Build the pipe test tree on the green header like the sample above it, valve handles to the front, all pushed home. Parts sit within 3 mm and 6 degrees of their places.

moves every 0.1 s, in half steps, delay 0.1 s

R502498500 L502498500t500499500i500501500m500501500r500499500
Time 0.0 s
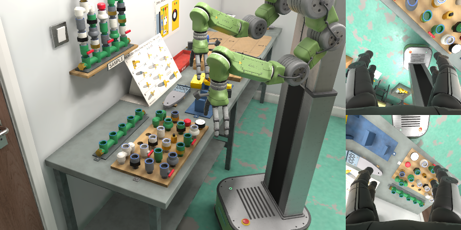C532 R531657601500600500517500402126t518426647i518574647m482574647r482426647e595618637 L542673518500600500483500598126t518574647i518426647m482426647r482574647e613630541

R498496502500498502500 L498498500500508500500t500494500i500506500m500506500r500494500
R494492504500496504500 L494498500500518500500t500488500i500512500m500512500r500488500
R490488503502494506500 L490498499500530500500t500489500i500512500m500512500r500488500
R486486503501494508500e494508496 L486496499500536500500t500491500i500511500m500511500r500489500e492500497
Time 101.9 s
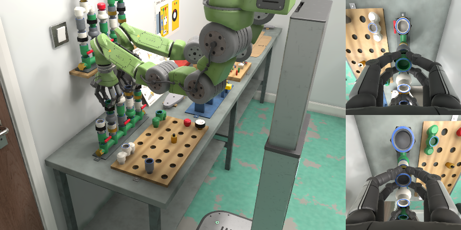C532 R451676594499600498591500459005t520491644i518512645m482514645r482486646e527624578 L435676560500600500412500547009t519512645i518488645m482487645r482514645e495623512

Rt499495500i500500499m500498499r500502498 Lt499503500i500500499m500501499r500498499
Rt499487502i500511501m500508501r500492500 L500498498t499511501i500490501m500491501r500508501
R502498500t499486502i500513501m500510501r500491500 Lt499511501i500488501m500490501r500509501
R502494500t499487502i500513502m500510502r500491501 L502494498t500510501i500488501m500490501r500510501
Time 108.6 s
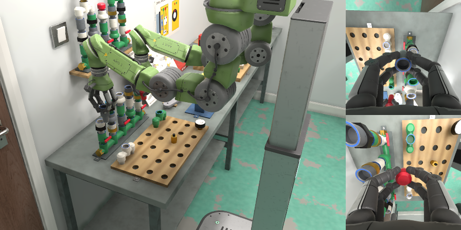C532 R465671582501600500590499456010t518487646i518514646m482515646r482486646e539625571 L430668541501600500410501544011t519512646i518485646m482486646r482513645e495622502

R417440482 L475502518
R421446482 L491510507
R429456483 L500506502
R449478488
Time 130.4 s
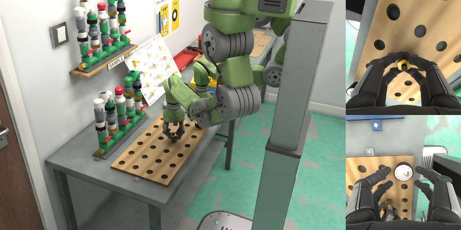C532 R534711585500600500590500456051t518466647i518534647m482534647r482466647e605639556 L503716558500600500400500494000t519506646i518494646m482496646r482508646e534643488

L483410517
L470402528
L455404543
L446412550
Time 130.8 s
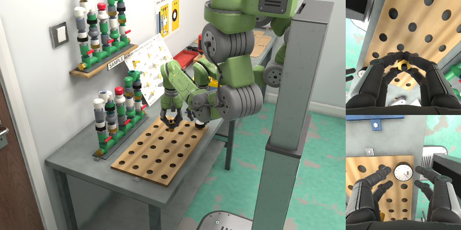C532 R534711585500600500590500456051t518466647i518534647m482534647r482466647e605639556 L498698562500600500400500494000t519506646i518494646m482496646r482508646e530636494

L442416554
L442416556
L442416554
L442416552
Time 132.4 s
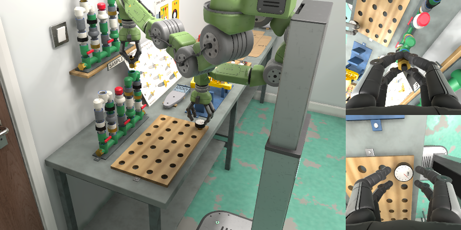C532 R534711585500600500590500456051t518466647i518534647m482534647r482466647e605639555 L456646602500600499400500494000t519506646i518494646m482496646r482508646e498595539

hold
hold
hold
L502508496502504500500
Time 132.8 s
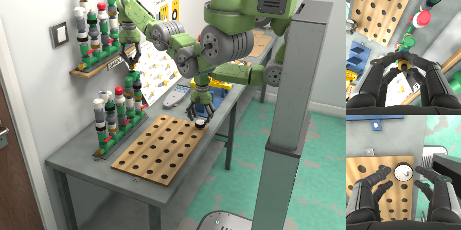C532 R534711585500600500590500456051t518466647i518534647m482534647r482466647e605639555 L456647602500600500400500494000t519506646i518494646m482496646r482508646e498596539

L504516496502510500500
L504526496
L502528496
L500528496
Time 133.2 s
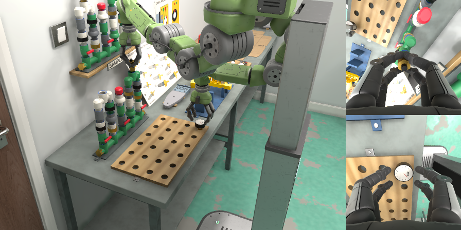C532 R534711585500600500590500456051t518466647i518534647m482534647r482466647e605639555 L456651602500600500400500498000t519506646i518494646m482496646r482508646e498600538

L500518498
L502510498
L502506496
L502506496
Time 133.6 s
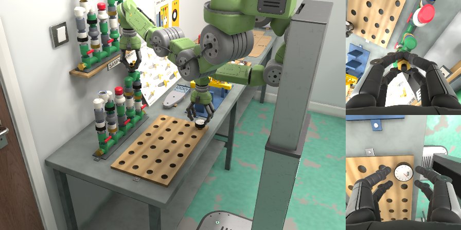C532 R534711585500600500590500456051t518466647i518534647m482534647r482466647e605639555 L456654602500600501400500498000t519506646i518494646m482496646r482508646e498602538

hold
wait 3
L502504496t500493497i500511495m500511495r500488495
L502502496t500499499i500503498m500503498r500495498
Lt500505500i500495500m500493500r500503500
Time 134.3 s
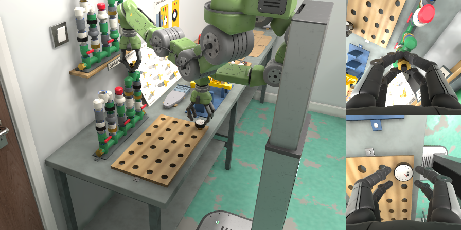C532 R534711585500600500590500456051t518466647i518534647m482534647r482466647e605639556 L456654602500600501400500498000t519506646i518494646m482496646r482508646e498601538

L502496496t499508501i500492501m500490501r500506501
L502474496i500491501m500490501r500506501
L502452496t499505501i500494501r500506501
L502454496500496500500t500501500i500498500m500498500r500502500
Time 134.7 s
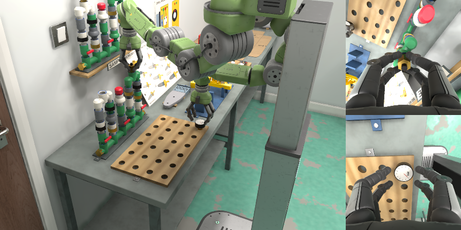C532 R534711585500600500590500456051t518466647i518534647m482534647r482466647e605639555 L456651602500600500400500498011t518514647i518487646m482487647r482513647e498599538

L502472494498490500500
L504488480r500499500
L503496466500496500500
L502508470
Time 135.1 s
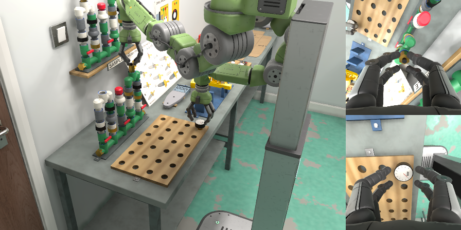C532 R534711585500600500590500456051t518466647i518534647m482534647r482466647e605639555 L456646600500600500400500494013t518514646i518486646m482485647r482515647e499597536

L501512486
L502520496
L502528498
L502546496
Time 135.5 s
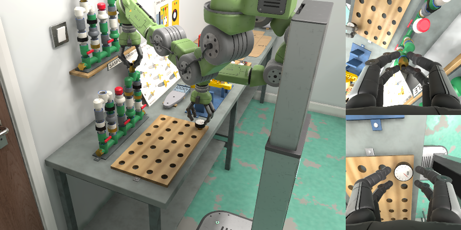C532 R534711585500600500590500456051t518466647i518534647m482534647r482466647e605639555 L456648598499600500400499493013t518514646i518486646m482485647r482514646e499600535

L504562496
L504564496
L504558496r500500503
L502534498m500501502r500499504
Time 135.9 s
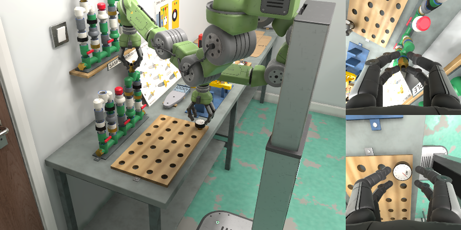C532 R535710584499600500590501456051t518466647i518534647m482534647r482466647e605639556 L456649598497600504400497493013t518514646i518486646m482485645r482515644e499602534

L502512498
L502504498m500501502r500499504
L504504498r500500504
Lm500502501
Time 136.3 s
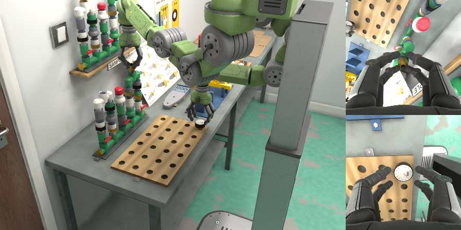C532 R534711585500600500590500456051t518466647i518534647m482534647r482466647e605639556 L456648598499600501400499493012t518514646i518486646m482485647r482513646e499600535

L508506497
L506508496m500502500r500502502
Lm500500499
R500502500t500503500i500497500m500497500r500503500
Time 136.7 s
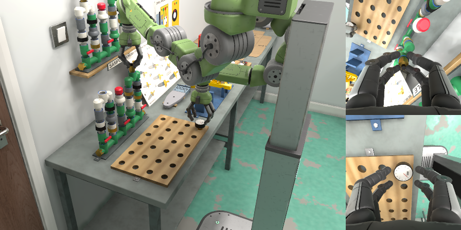C532 R534711585500600500590500456051t518466647i518534647m482534647r482466647e605639556 L456648598499600501400499493012t518514646i518486646m482487648r482514648e499599535

R502520498t500509500i500491500m500491500r500509500 Lr500501500
R504536496t500512500i500488500m500487500r500513500
R506536496t500511500i500488500m500488500r500512500
R502524498t500504499i500494498m500493498r500507498
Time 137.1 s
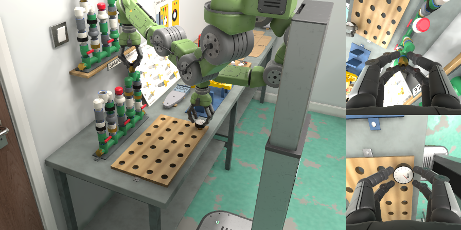C532 R534715585500600500590500456034t518475647i518525647m482525647r482475647e605640556 L456648598499600501400499493012t518514646i518486646m482486647r482514647e499600535

R504514498t500510496i500485494m500485494r500514494
Rt500516493i500476490m500476490r500523490 Lr500501500
Rt500517493m500476490r500524490
R502506496m500477491
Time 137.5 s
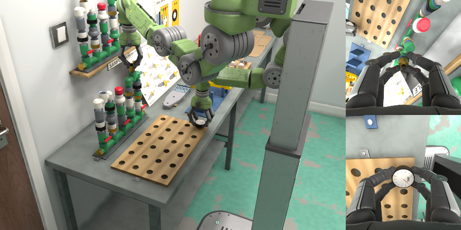C532 R534717585500600500590500456029t519477646i518523645m482523646r482477646e605641556 L456648598499600501400499493012t518514646i518486646m482486647r482514647e499600535

Rt499515494
Rr500523492
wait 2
L502508498t500506500i500494500m500494500r500507501
L502510498t500510500i500490500m500490499r500512500
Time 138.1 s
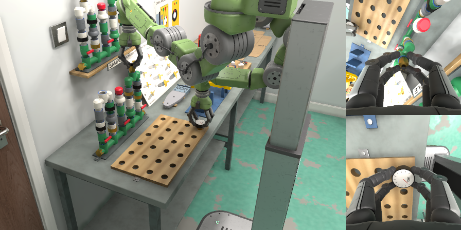C532 R534717585500600500590500456029t519478645i518523645m482522646r482477645e605641556 L456648598499600500400499493013t518514646i518486646m482486647r482515646e499600535

Lr500514500
Lm500494500r500514501
L500504496r500512502
R502502498 L500500494r500511503
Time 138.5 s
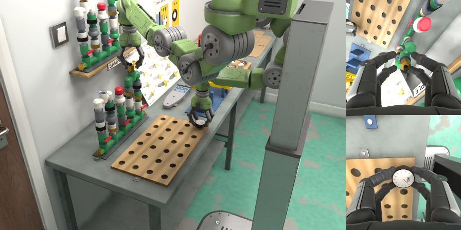C532 R534717585500600500590500456029t519478645i518523645m482522646r482477645e604641556 L457648598499600500400499493032t518524646i518476646m482477646r482523645e499600535

R502492498 L500490494
R500476496e502506500 L500472494r500501501
R490450493e500506504 L501448486500506500500r500494500
R481430491e489500511 L504440470500512500500r500493499
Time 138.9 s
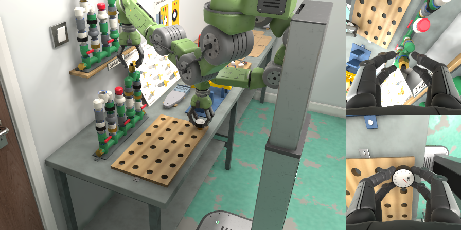C532 R534714585500600500590500456029t519477645i518523645m482522646r482477646e605642556 L456645597500600500400500493032t518524646i518476646m482476647r482531647e499597534

R457422483 L505464440500514500500
R436426475 L505506412500514500500
R416432472 L502538398500516500500
R410436469 L502548398498516498500r500499500
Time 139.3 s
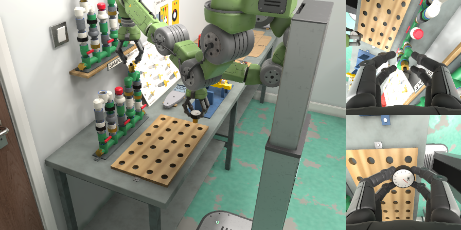C532 R524699581500600500590500456029t519477645i518523645m482522646r482477646e596640561 L457641585499600501400499504032t518524646i518476646m482476647r482525646e503601523

R410440469 L504552400498514498500
R412442471 L503552402498514500500
R412442471 L505552402498514500500
R414440469 L507550402498516500500
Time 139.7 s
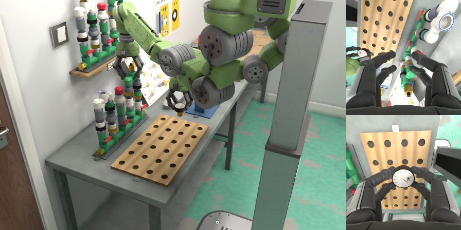C532 R505687575500600500590500456029t519477645i518523645m482522646r482477646e578638565 L457651565499600501401499514032t518524646i518476646m482476647r482524646e509613508

R414440469 L505550402498516498500
R412442469 L504552400498514498500
R412442471 L503552402498514500500
R412442471 L505552402498514500500
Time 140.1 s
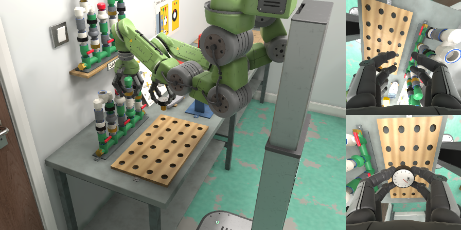C532 R487676569501600500590500456029t519477645i518523645m482522646r482477646e559631566 L458661545500600501403500524032t518524646i518476646m482476647r482524646e515623495

R412440471 L505552402498514500500
R412440471 L507550404498514500500
R414440471i501477491m501477491r501523491 L507548412498516500500
R414440471i501477491m501477491r501523491 L506544424498516500500
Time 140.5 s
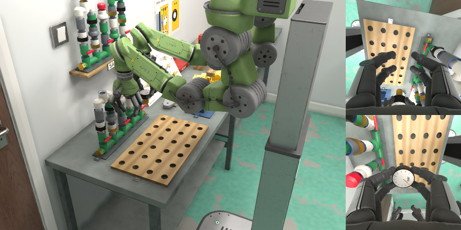C532 R468664564501600500590499456029t519477645i518523645m482522646r482477646e540621564 L458672525499600500406499534032t518524646i518476646m482476647r482524646e523632485

R414442471i501477491m501477491r501523491 L504536446500514500500
R412442473i501477491m501477491r501523491 L502526468500512500500
R412442473i501477491m501477491r501523491 L501514484498508500500
R414442473i501477491m501477491r501523491 L502506494
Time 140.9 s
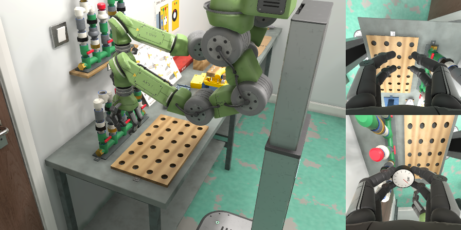C532 R450652558501600500590499456029t519477645i518523645m482522646r482477646e521608561 L459679515500600501410500543032t518524646i518476646m482476647r482524646e526636482

R420450476i501477491m501477491r501523491 L504502500
R430460477i502477491m502477491r502523491
R449482484i502477491m502477491r502523491
R471502492i502477491m502477491r502523491
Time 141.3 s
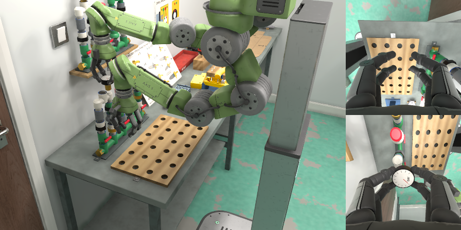C532 R433643552501600500590499456029t519477645i518523645m482522646r482477646e508596558 L459679515500600500410500544032t518524646i518476646m482476647r482524646e526636482

R488512497i502477491m502477491r502523491
R498508500i502477491m502477491r502523491
Ri502477491m502477491r502523491
Ri502477491m502477491r502523491
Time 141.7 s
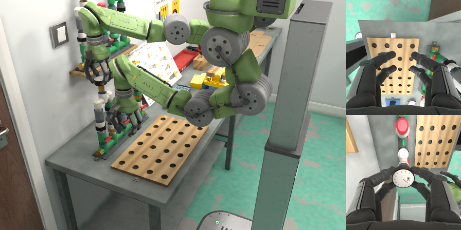C532 R430645551500600500590500456029t519477645i518523645m482522646r482477646e506596558 L459679515500600500410500544032t518524646i518476646m482476647r482524646e526636482

R504498502i502477491m502477491r502523491
Ri502477491m502477491r502523491
Ri502477491m502477491r502523491
Ri502477491m502477491r502523491
R506498502i502477491m502477491r502523491
R508498505i502477491m502477491r502523491 L506498502
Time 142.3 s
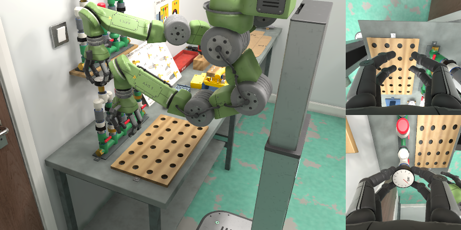C532 R430645552500600500590500456029t519477645i518523645m482522646r482477646e506597558 L459679515500600500410500544032t518524646i518476646m482476647r482524646e526636482

Ri502477491m502477491r502523491
Ri502477491m502477491r502523491
R504498500i502477491m502477491r502523491
Ri502477491m502477491r502523491
Rt499525489i502465483m502465483r502536483
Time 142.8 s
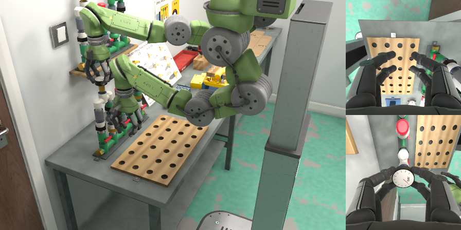C532 R431645552500600500590500456029t519478645i518523645m482522646r482477646e507597558 L459679515500600500410500544032t518524646i518476646m482476647r482524646e526636482

R504500500t499534482i502454472m502454471r502546471
R504510500t499534481i502453471m502453470r502547470
R504524500i502453470m502453470r502546470
R504532502i502453471m502453470r502546471
R504532502i502453470m502453470r502546471
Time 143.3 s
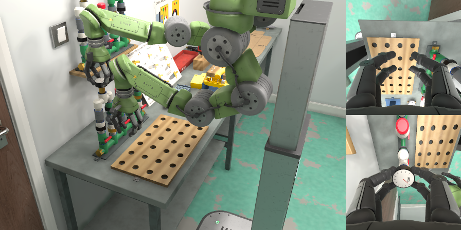C532 R431648552500600500590500456027t519479645i518522645m482522645r482478645e507600558 L459679515500600500410500544032t518524646i518476646m482476647r482524646e526636482

R504536502i502453470m502453470r502546471
R506548502i502453470m502453470r502546471
R506558502
R504558504
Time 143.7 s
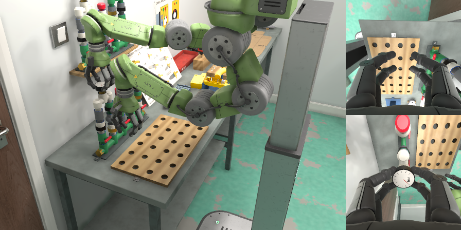C532 R431651551498600500590502456027t520479644i518523645m482522645r482478645e507602558 L460679515499600500410500544032t518524646i518476646m482476647r482524646e526636482

R502544504
R502518506
R502504504
R504500504
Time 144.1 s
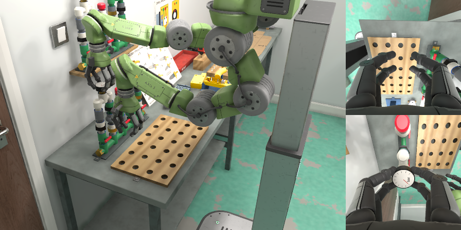C532 R431651552499600500590500456027t520479644i518522645m482522645r482478645e507601558 L459679515500600500410500544032t518524646i518476646m482476647r482524646e526636482

hold
hold
R506500502
hold
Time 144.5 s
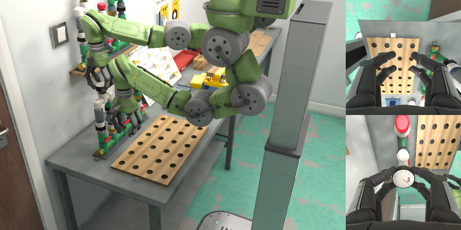C532 R431651552500600500590500456027t520479644i518522645m482522645r482478645e507601558 L459679515500600500410500544032t518524646i518476646m482476647r482524646e526636482

hold
R504502502t499518493i500473489m500473489r500526489
R504504502t500499500i500499500m500499500r500501500
Ri500501500m500501500r500499500
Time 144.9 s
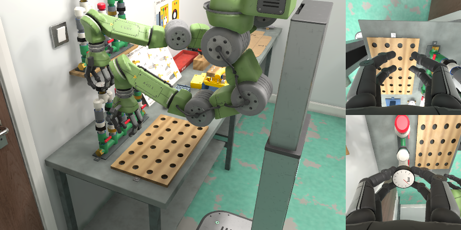C532 R431651552500600500590500456028t520479645i518523645m482522645r482478645e507601558 L459679515500600500410500544032t518524646i518476646m482476647r482524646e526636482

R504504502t500499500i500501500m500501500r500499500
Rt500499500i500501500m500501500r500499500
R504500502t500498500i500502500m500501500r500499500
R504486502t500497500i500503500m500503500r500497500
